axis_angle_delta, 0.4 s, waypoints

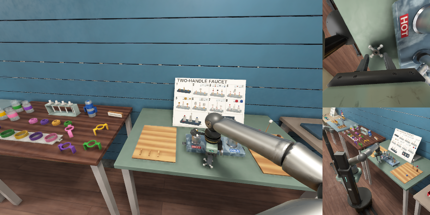R 195 -371 55, -8 -5 -100, 54 -84 0, 43. Base. Camera 4 94 595, 68 -54 -49, -62 -79 0

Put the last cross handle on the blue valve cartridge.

position: 0.0 0.0 -3.4; rotation: -0.01 0.03 -1.00 1.3
base: 0.0 0.0 0.0
